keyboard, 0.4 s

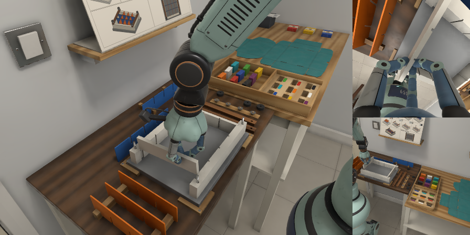R 6 442 418, -8 99 6, 58 0 81, 4, tips 0 -14 146, 6 6 143, -4 7 144. Base. Camera 554, -1 61 79, 100 2 0

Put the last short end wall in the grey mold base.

> f5 s1 e1 j4 z5
